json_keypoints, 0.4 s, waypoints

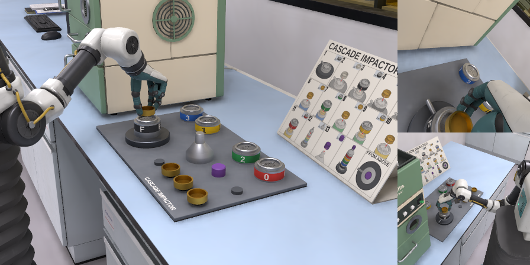R 450 -260 105, 0 0 -100, 100 0 0, 37, tips 15 19 124, 24 71 126, 6 72 125, -10 42 56, -22 41 51. Base. Camera -551 -1095 581, 77 51 -39, 56 -83 0
{"arm": {"points": [450.1, -259.7, 224.9, 421.0, -259.8, 105.0, 478.4, -259.6, 104.8], "thumb": [15.1, 19.0, 124.5], "index": [23.8, 71.0, 125.8], "middle": [6.4, 71.8, 125.2], "ring": [-10.1, 41.9, 56.1], "little": [-21.8, 41.5, 50.8]}, "base": [0.0, 0.0, 0.000]}

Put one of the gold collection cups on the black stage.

{"arm": {"points": [451.1, -257.7, 219.9, 429.9, -257.7, 99.9, 472.7, -257.6, 100.0], "thumb": [17.0, 38.0, 120.5], "index": [22.5, 60.8, 123.7], "middle": [6.2, 62.4, 122.3], "ring": [-10.6, 42.3, 55.7], "little": [-21.4, 41.0, 51.6]}, "base": [0.1, 0.0, 0.000]}
